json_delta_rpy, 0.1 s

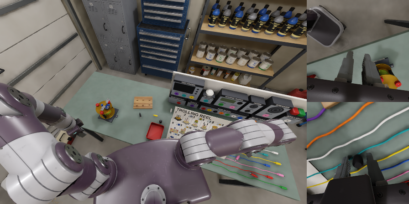R 39 -663 25, 0 -1 -100, -74 -67 0, 37. L 304 338 241, 0 1 -100, 87 50 1, 22. Base. Camera 8 -17 897, 53 -12 -84, -22 -98 0

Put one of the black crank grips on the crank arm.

{"right": {"position": {"x": 0.3, "y": 0.0, "z": 0.0}, "grip": 0.06}}
